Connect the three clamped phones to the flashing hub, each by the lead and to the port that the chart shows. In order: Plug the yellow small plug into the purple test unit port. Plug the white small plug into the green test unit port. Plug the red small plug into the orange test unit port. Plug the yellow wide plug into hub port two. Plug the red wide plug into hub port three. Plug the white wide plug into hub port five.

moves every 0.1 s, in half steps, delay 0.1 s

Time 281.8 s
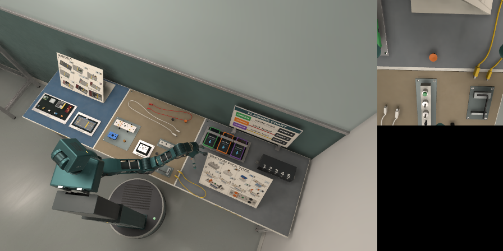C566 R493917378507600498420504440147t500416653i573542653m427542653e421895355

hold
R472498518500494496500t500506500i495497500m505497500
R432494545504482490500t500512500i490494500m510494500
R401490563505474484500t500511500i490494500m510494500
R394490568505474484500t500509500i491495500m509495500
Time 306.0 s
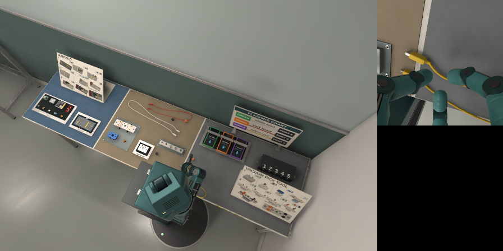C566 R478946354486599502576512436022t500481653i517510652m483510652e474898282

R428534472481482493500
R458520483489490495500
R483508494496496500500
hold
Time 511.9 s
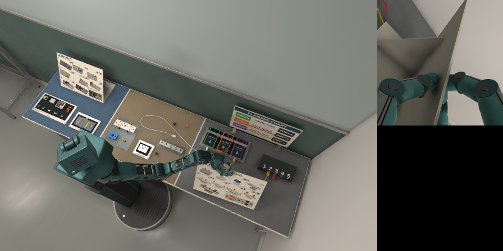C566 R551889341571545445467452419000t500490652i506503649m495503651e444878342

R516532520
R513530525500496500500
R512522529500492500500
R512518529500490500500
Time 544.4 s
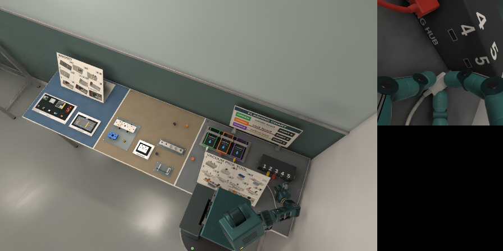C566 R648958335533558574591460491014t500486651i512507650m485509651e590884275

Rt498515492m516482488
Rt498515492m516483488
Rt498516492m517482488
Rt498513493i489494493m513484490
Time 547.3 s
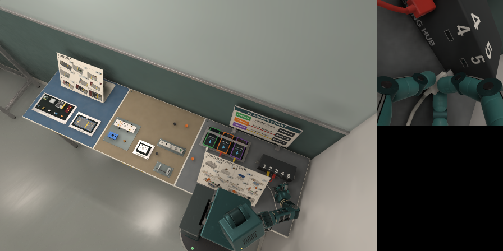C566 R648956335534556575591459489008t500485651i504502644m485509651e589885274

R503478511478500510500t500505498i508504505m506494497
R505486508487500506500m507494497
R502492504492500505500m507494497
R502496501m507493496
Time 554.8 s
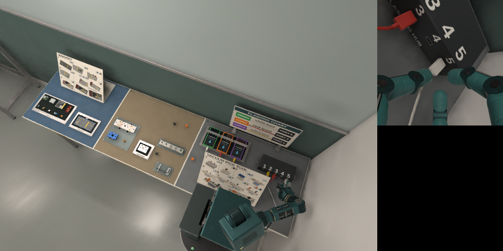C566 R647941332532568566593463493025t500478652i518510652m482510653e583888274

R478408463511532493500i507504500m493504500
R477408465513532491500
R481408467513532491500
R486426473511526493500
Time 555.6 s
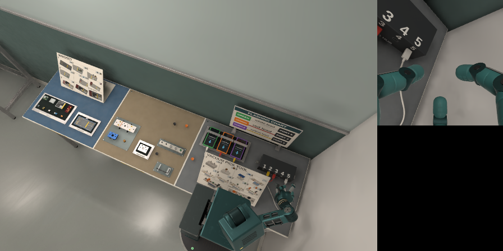C566 R642914322557557559582459460044t500469652i526515652m474515653e563896266

hold
hold
hold
hold
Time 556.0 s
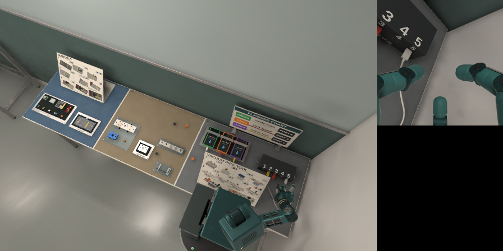C566 R642914322557557559582459460044t500469652i526515652m474515653e563896266

hold
hold
hold
hold
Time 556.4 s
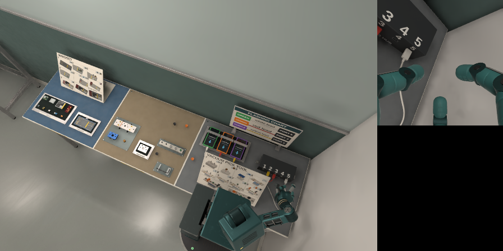C566 R642914322557557559582459460044t500469652i526515652m474515653e563896266

done
